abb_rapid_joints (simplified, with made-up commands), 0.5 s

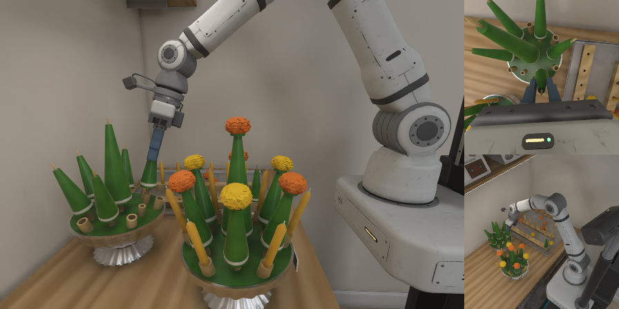R joints 2 26 102 18 38 -28, 646 22 1011, 27 18 -95, 25 -96 -12, 21. Torso joints 506. Base. Camera 441 547 1156, 3 -96 -26, -100 -4 0
MoveAbsJ [2.0,26.1,101.7,18.1,38.1,-28.3], v10, fine, tool0;
g_MoveTo 21.1;
Set_torso [506.4];
Set_base [0.0,0.0,0.0];

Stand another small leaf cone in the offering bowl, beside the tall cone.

MoveAbsJ [2.0,26.7,102.3,19.1,36.6,-29.4], v10, fine, tool0;
g_MoveTo 20.2;
